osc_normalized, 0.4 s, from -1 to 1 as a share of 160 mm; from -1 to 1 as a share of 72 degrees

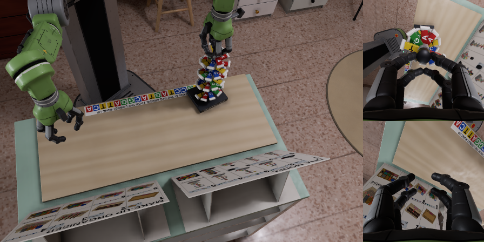R 412 -440 262, 5 0 -100, -3 100 0, 33, tips 19 -24 146, 18 24 147, -18 24 147, -18 -24 146. L 531 64 294, 0 0 -100, 97 -25 0, 23, tips 19 19 147, 18 -20 147, -18 -7 142, -18 6 142. Base. Camera 907 -552 1063, -30 40 -87, 73 69 6

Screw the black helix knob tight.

[0.000, 0.000, 0.000, 0.000, 0.000, 0.000, 0.48, 0.000, 0.000, 0.000, 0.000, 0.000, 0.000, 0.000, 0.000, 0.000, 0.000, 0.000, 0.000, -0.070, 0.059, 0.000, -0.002, 0.000, -0.666, 0.87, 0.000, 0.000, 0.000, 0.000, 0.000, 0.000, 0.000, 0.000, 0.000, 0.000, 0.000, 0.000, 0.000, 0.000, 0.000]
